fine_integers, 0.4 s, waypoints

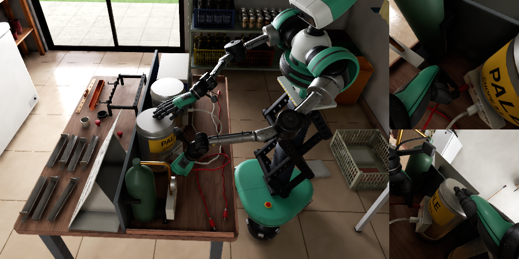R 641 132 208, 32 11 -94, 91 24 33, 30, tips 56 104 74, 27 143 97, 4 154 102, -18 145 97, -40 123 85. L 670 284 95, 5 -63 -77, -71 -57 41, 0, tips 13 -35 125, 17 -54 126, 6 -44 70, -10 -41 62, -21 -39 56. Base. Camera 746 1127 1080, -13 -72 -68, -98 18 0
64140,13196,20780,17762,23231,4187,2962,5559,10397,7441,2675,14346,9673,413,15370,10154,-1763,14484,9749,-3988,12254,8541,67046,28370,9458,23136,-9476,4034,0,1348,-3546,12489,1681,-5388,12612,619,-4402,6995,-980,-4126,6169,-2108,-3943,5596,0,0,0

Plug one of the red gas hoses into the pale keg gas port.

63526,13689,18862,17645,24115,3259,1464,5530,10394,7468,2777,14261,9795,1705,12464,12349,-1361,13584,10549,-3996,12250,8546,67504,27455,9126,22809,-9553,4371,49,1638,-4515,12251,1816,-4380,12317,620,-4402,7006,-986,-4132,6169,-2066,-3943,5606,0,8,-2
